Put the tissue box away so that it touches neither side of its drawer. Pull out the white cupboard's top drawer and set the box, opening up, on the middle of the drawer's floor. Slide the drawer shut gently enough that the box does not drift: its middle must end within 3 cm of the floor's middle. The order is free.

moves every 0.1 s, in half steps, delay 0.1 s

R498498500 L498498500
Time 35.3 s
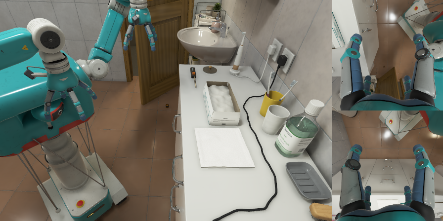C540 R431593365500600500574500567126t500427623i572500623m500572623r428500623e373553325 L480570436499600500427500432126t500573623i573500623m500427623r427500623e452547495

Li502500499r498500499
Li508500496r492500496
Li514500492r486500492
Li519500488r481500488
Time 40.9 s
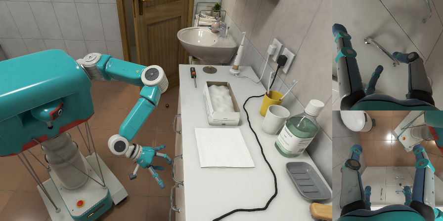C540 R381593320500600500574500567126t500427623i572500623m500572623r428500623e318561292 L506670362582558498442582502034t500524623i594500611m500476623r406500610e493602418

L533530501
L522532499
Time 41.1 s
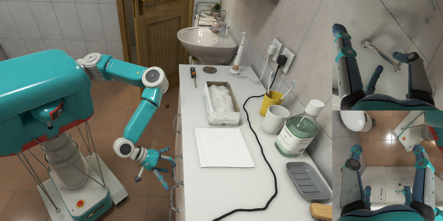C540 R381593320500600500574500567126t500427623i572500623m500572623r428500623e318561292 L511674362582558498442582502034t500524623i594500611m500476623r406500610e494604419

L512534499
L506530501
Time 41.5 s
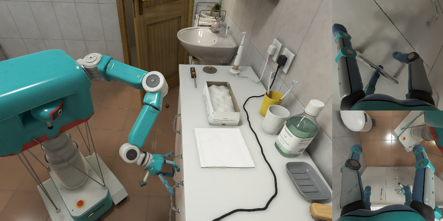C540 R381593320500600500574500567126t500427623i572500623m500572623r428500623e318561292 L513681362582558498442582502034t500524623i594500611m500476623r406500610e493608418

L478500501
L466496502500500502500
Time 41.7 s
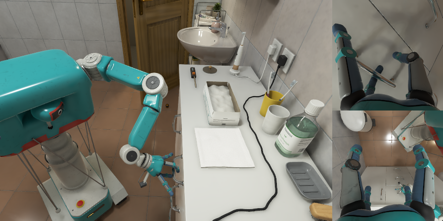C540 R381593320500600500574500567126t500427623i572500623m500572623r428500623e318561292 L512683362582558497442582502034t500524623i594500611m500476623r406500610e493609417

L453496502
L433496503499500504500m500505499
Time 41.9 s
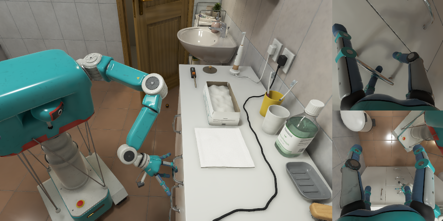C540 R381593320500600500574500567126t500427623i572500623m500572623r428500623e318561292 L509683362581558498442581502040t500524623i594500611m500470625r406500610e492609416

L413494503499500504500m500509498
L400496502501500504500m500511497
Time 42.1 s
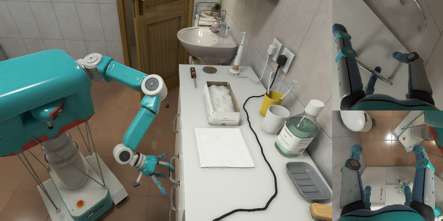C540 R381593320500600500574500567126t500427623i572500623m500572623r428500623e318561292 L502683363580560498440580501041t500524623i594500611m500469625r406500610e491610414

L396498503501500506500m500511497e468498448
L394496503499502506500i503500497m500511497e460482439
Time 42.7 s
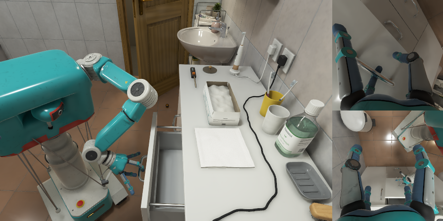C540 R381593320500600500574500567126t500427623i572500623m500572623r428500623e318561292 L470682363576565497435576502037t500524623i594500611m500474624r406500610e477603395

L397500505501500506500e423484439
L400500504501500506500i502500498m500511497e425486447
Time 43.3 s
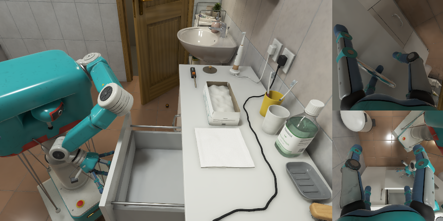C540 R381593320500600500574500567126t500427623i572500623m500572623r428500623e318562292 L440682364572569498431572502032t500524623i593500612m500479622r405500610e456599381

L451500503m500507498
L457500501498500502500i502500498
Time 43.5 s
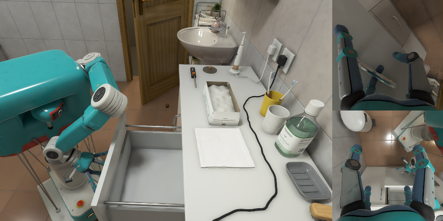C540 R381593320500600500574500567126t500427623i572500623m500572623r428500623e318562292 L437682364572570498430572502032t500524623i592500612m500479622r405500610e453600380

L467498501498500502500i504500496m500506498
L480498502500500502500m500505499
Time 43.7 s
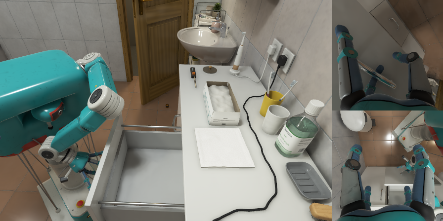C540 R381593320500600500574500567126t500427623i572500623m500572623r428500623e318562292 L433682364571570497430571502032t500524623i591500613m500479622r405500610e451601379

hold
Lm500504499
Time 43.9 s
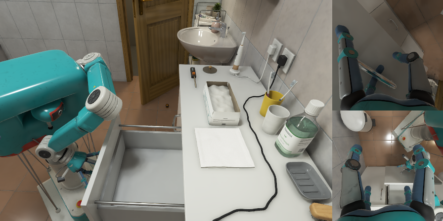C540 R381593320500600500574500567126t500427623i572500623m500572623r428500623e318562292 L431682365571571498429571502031t500524623i592500612m500479622r405500610e451601379

Lm500503499
L496496501
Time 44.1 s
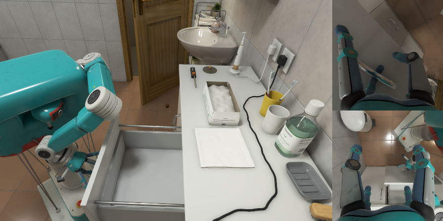C540 R381593320500600500574500567126t500427623i572500623m500572623r428500623e318562292 L431682365571571498429571502032t500524623i592500612m500479622r405500610e451601379

L498486500
L498472500m500502500e494472499
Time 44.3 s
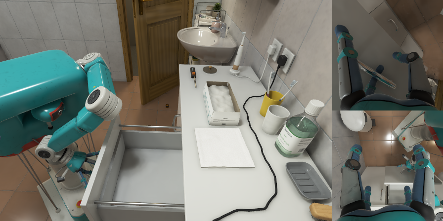C540 R381593320500600500574500567126t500427623i572500623m500572623r428500623e318562292 L431682365571571498429571502032t500524623i592500612m500478622r405500610e451600379

L492458502
L486446501500500500500m500501500
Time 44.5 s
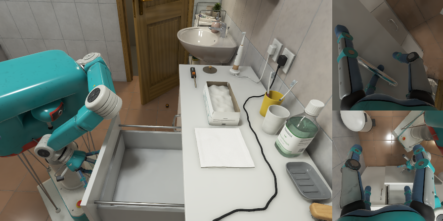C540 R381593320500600500574500567126t500427623i572500623m500572623r428500623e318562292 L431679364571571498429571502032t500524623i592500612m500479623r405500610e450596379

L479432498501500504500m500502499
L477422497500500510500m500500499
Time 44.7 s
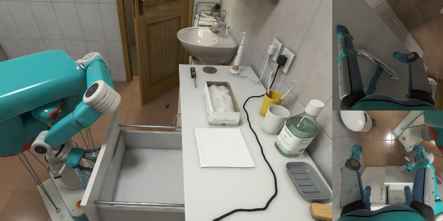C540 R381593320500600500574500567126t500427623i572500623m500572623r428500623e318562292 L429673364570571498429570502031t500524623i592500612m500479623r405500610e450592380

L490408494500500518500m500497500e529426528
L506398490501500524500e553420546
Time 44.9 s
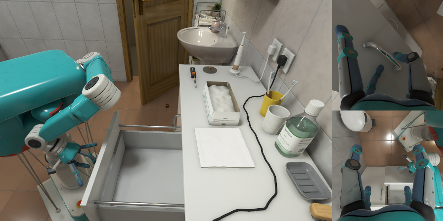C540 R381593320500600500574500567126t500427623i572500623m500572623r428500623e318562292 L427661364564576498424565502032t500524623i592500612m500479622r405500610e453584382

L514392489501500531500e562428558
L516392490501500531500
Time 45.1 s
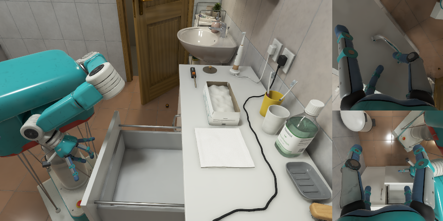C540 R381593320500600500574500567126t500427623i572500623m500572623r428500623e318562292 L428653363558581498419558503033t500524623i592500612m500477623r405500610e460576389

L524394497500500529500
L535400502500500527500t500504500m500495500
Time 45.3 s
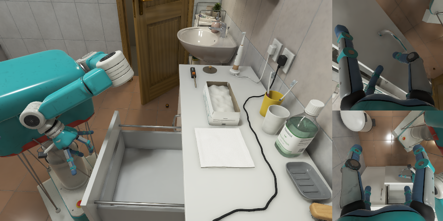C540 R381593320500600500574500567126t500427623i572500623m500572623r428500623e318562292 L430641361548588498412548503034t500524623i592500612m500476623r405500610e467570396

L557416516499500523500t500513500m500487500
L574434529498502519500t500521500m500479500
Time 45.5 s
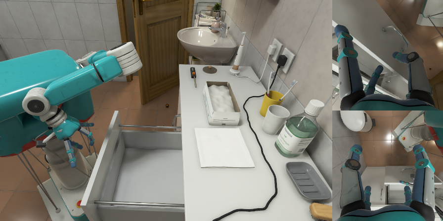C540 R381593320500600500574500567126t500427623i572500623m500572623r428500623e318562292 L434631362539592497408539502038t500526623i592500612m500474623r405500610e475567405

L585454541495502513500t500525500m500474501
L589472548493502506500t500527500m500472500
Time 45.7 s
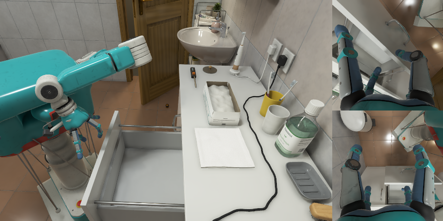C540 R381593320500600500574500567126t500427623i572500623m500572623r428500623e318562292 L443625365533594496406533503063t500539624i592500612m500463623r405500610e483567417

L591482549495502503500t500527500m500471500
L591482549495500503500t500519500m500477499e543512609
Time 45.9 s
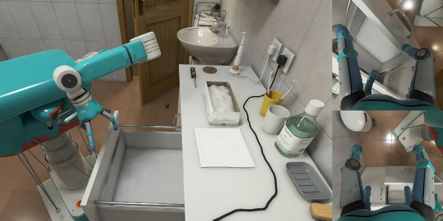C540 R381593320500600500574500567126t500427623i572500623m500572623r428500623e318562292 L453623371531595493405531503097t500556624i592500612m500446624r405500610e489569428

L593482549495500503500e531508614
L591482549495502503500t500505499
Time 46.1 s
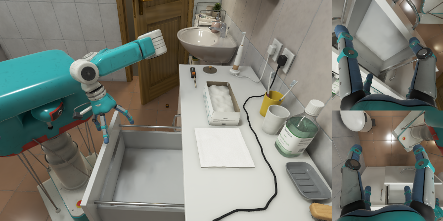C540 R381593320500600500574500567126t500427623i572500623m500572623r428500623e318562292 L463621376529595491404529502126t500569624i592500612m500430624r405500610e493570441

L591482549495502503500m500499500
L591484549495502503500
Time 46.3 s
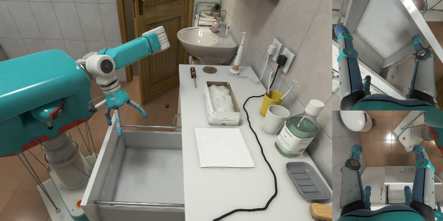C540 R381593320500600500574500567126t500427623i572500623m500572623r428500623e318562292 L476619383527596488404528503126t500572623i592500612m500427623r405500610e495572453

L593482549495502503500
L593482551495502503500
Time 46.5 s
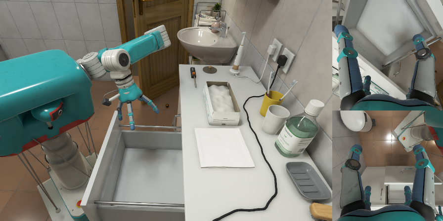C540 R381593320500600500574500567126t500427623i572500623m500572623r428500623e318562292 L486618388525596486403526503126t500573623i592500612m500427623r405500610e495574464

L591482551495502503500
L591482549495500503500
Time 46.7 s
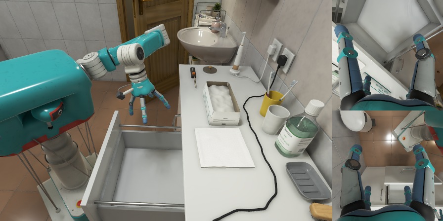C540 R381593320500600500574500567126t500427623i572500623m500572623r428500623e318562292 L496616394524596484403525503126t500573623i592500612m500427623r405500610e493576473

L593482549493500504500
L593482549493502504500
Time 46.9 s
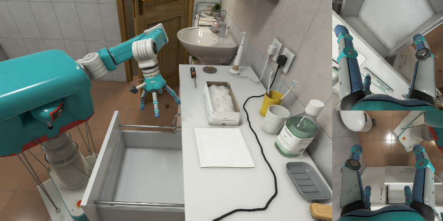C540 R381593320500600500574500567126t500427623i572500623m500572623r428500623e318562292 L504615397523596482403523502126t500573623i592500612m500427623r405500610e491577480

L591482549494502501500
L591482549494502501500
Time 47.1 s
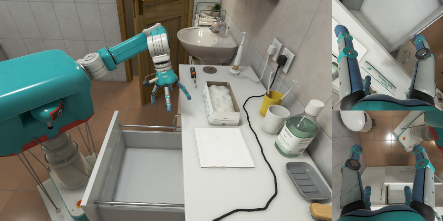C540 R381593320500600500574500567126t500427623i572500623m500572623r428500623e318561292 L514613403521596479402522503126t500573623i592500612m500427623r405500610e490578484

L593482549495502503500
L590482547495502503500
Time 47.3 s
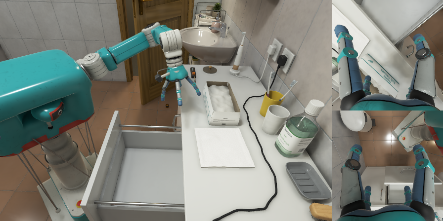C540 R381593320500600500574500567126t500427623i572500623m500572623r428500623e318561292 L524611408520595477402521503126t500573623i592500612m500427623r405500610e489579486

L591482549495502503500e498496500
L593482549495502503500
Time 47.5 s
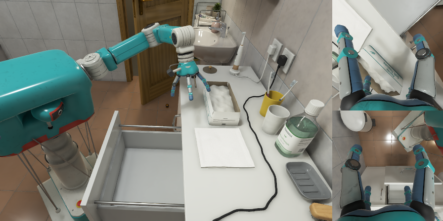C540 R381593320500600500574500567126t500427623i572500623m500572623r428500623e318562292 L535610413518595475402519503126t500573623i592500612m500427623r405500610e489579487

L593480549494502501500
L591484549495502503500
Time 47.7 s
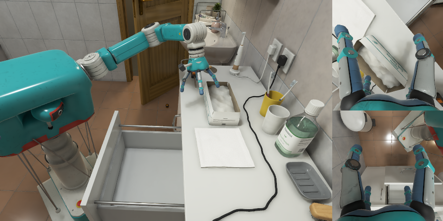C540 R381593320500600500574500567126t500427623i572500623m500572623r428500623e318562292 L545608419516595473402518504126t500573623i592500612m500427623r405500610e490579484

L581484543495500503500
L569486536494500501500
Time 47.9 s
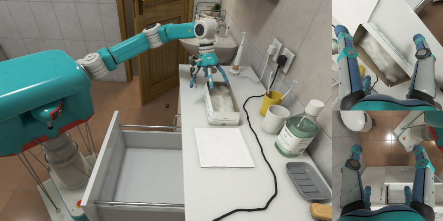C540 R381593320500600500574500567126t500427623i572500623m500572623r428500623e318562292 L554607424514595471401516504126t500573623i592500612m500427623r405500610e492579480

L551488528
L531492518498500500500
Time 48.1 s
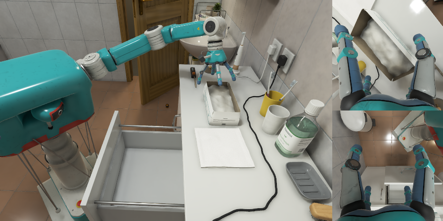C540 R381593320500600500574500567126t500427623i572500623m500572623r428500623e318562292 L561605427513594469401515504126t500573623i592500612m500427623r405500610e494579475

L514494509
hold
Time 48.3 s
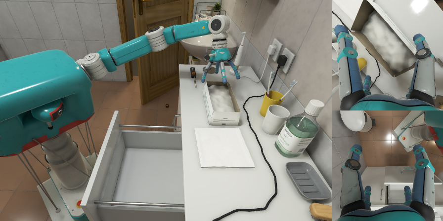C540 R381593320500600500574500567126t500427623i572500623m500572623r428500623e318562292 L564605429513594468401515504126t500573623i592500612m500427623r405500610e495579473

hold
hold
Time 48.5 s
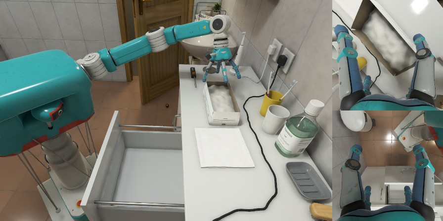C540 R381593320500600500574500567126t500427623i572500623m500572623r428500623e318562292 L564605429513594468401515504126t500573623i592500612m500427623r405500610e495579473

L500506502500500502500
L502518502501500504500
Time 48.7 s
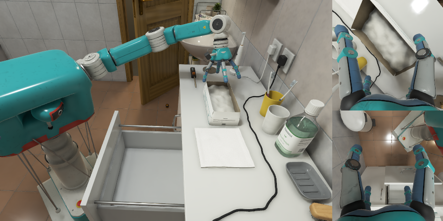C540 R381593320500600500574500567126t500427623i572500623m500572623r428500623e318562292 L565606429512594468401514504126t500573623i592500612m500427623r405500610e495579473

L504532501500500508500
L505540503500500510500
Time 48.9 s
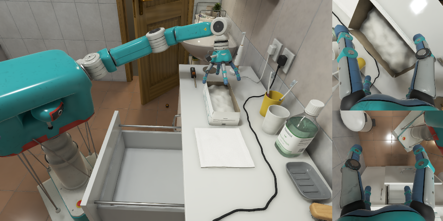C540 R381593320500600500574500567126t500427623i572500623m500572623r428500623e318562292 L565609429510594468401512504126t500573623i592500612m500427623r405500610e495581472

L503544503500500510500
L502540502500500508500
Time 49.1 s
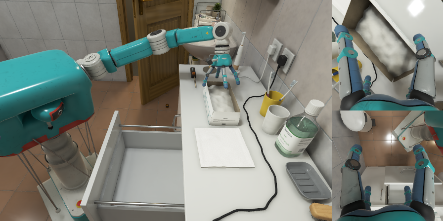C540 R381593320500600500574500567126t500427623i572500623m500572623r428500623e318562292 L565614429506595469400508504126t500573623i592500612m500427623r405500610e496583471

L500538502
L498536502500500502500
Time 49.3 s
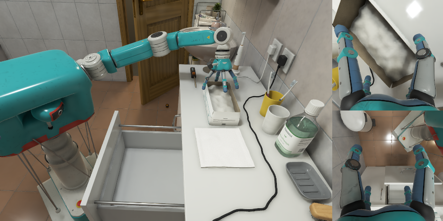C540 R381593320500600500574500567126t500427623i572500623m500572623r428500623e318562292 L565619429504595469400506504126t500573623i592500612m500427623r405500610e497584471

L498528502
L500520500
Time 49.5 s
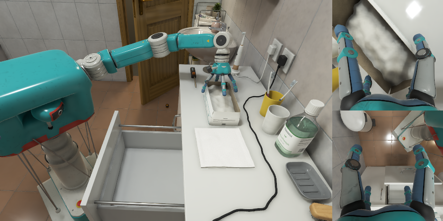C540 R381593320500600500574500567126t500427623i572500623m500572623r428500623e318562292 L565623430504595469400505504126t500573623i592500612m500427623r405500610e497586472

L500510500
hold
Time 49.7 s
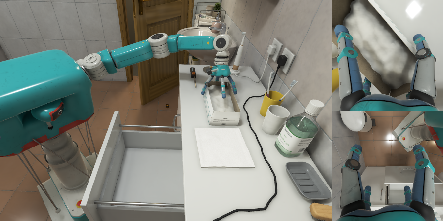C540 R381593320500600500574500567126t500427623i572500623m500572623r428500623e318562292 L566624429504595469400505504126t500573623i592500612m500427623r405500610e497586472

hold
Lt500495500m500504500r499500499
Lt500487500m500512500
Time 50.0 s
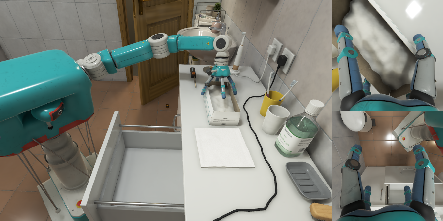C540 R381593320500600500574500567126t500427623i572500623m500572623r428500623e318562292 L566624429504595469400505504126t500572623i592500612m500428623r405500610e497586472

hold
Lt500491500m500510499
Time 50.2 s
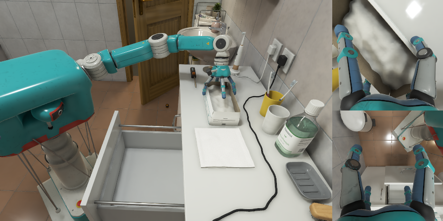C540 R381593320500600500574500567126t500427623i572500623m500572623r428500623e318562292 L566624429504595469400505504114t500563623i592500612m500436623r405500610e497586472

Lt500498502m500508502
Lt500482503i502500499m500532502r501500501
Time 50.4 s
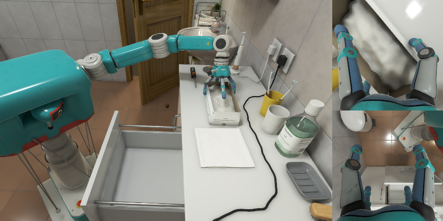C540 R381593320500600500574500567126t500427623i572500623m500572623r428500623e318562292 L566624429504595469400505504113t500563623i592500612m500437623r405500610e497586472

Lt500466501i499500501m500552495r503500503
Lt500460498i496500503m500557490r506500505
